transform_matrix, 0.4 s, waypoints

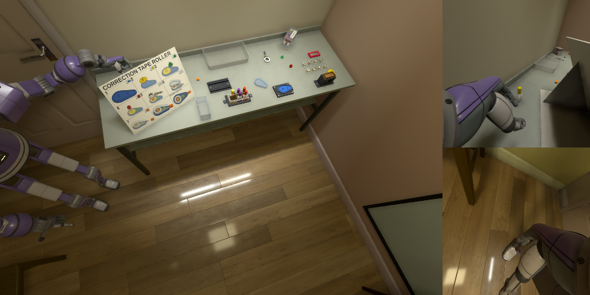R 76 -242 410, 48 19 -86, -87 -1 -49, 96, tips 15 -12 123, 21 106 124, 4 106 125, -13 107 122. L 284 660 941, 56 -2 -83, -4 -100 0, 17, tips 15 -25 125, 15 -69 125, 6 -44 74, -10 -40 66. Base. Camera 992 -16 1917, -6 37 -93, 96 29 5
right matrix: 0.099 -0.871 0.481 0.076 -0.982 -0.006 0.190 -0.242 -0.163 -0.491 -0.856 0.410; gripper: 0.096; thumb: 0.015 -0.012 0.123; index: 0.021 0.106 0.124; middle: 0.004 0.106 0.125; ring: -0.013 0.107 0.122
left matrix: 0.828 -0.041 0.559 0.284 -0.034 -0.999 -0.022 0.660 0.559 -0.001 -0.829 0.941; gripper: 0.017; thumb: 0.015 -0.025 0.125; index: 0.015 -0.069 0.125; middle: 0.006 -0.044 0.074; ring: -0.010 -0.040 0.066
base: 0.000 0.000 0.000

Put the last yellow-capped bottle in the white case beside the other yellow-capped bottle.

right matrix: 0.099 -0.871 0.481 0.076 -0.982 -0.007 0.190 -0.242 -0.163 -0.491 -0.856 0.410
left matrix: 0.820 -0.157 0.550 0.306 -0.133 -0.988 -0.084 0.763 0.557 -0.004 -0.831 0.910
